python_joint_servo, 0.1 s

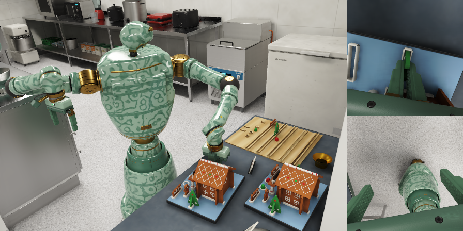R joints 152 80 -117 126 158 -131 144, 360 -361 322, 0 0 -100, -76 -65 0, 110. L joints 92 34 -101 78 115 -99 26, 550 238 54, -10 13 -99, 78 63 0, 6. Torso joints 258. Base. Camera 1494 -182 871, -86 22 -47, 29 95 -9
right.servo_j([2.651, 1.391, -2.035, 2.201, 2.765, -2.285, 2.511])
right.gripper.move(0.110)
left.servo_j([1.600, 0.587, -1.754, 1.368, 2.005, -1.728, 0.448])
left.gripper.move(0.006)
torso.move(0.258)
base.move(0.000, 0.000, 0.000)

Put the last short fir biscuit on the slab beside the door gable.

left.servo_j([1.599, 0.585, -1.754, 1.365, 2.005, -1.728, 0.446])
left.gripper.move(0.018)
